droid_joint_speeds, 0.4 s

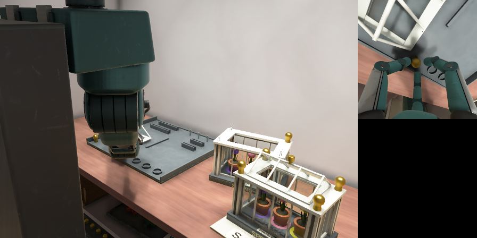R joints -47 47 72 21 -93 135, 454 418 54, 10 -13 -99, 10 -99 14, 34, tips 0 -26 152, 22 12 152, -22 13 152. Torso joints 588. Base. Camera -274 -434 573, 74 58 -34, 62 -78 2

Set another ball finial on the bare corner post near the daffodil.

[0.00, -0.04, -0.07, 0.00, 0.09, -0.03, 0.77, 0.000, 0.000, 0.000, 0.000, 0.000, 0.000, 0.000, 0.000, 0.000, 0.000, 0.000, 0.000, 0.000]
